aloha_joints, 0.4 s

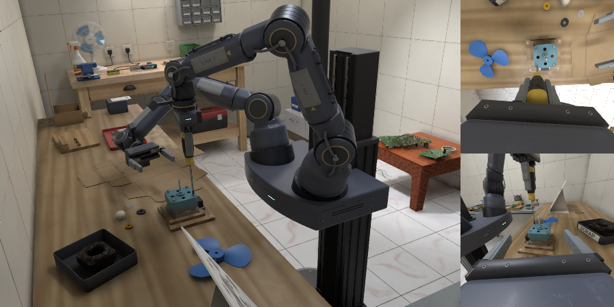R joints 45 62 33 74 22 92 54, 469 -198 131, -26 96 -7, 97 26 0, 110. L joints -32 32 10 92 -22 71 42, 406 -18 229, 0 0 -100, -14 -99 0, 29. Torso joints 501. Base. Camera 698 995 640, -36 -85 -38, -91 40 -5
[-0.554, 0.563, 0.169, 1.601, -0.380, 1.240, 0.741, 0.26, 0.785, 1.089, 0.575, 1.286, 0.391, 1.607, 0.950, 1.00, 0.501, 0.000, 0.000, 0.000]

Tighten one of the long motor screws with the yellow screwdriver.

[-0.415, 0.585, 0.369, 1.609, -0.480, 1.265, -0.150, 0.00, 0.784, 1.089, 0.575, 1.286, 0.391, 1.607, 0.950, 1.00, 0.501, 0.000, 0.000, 0.000]
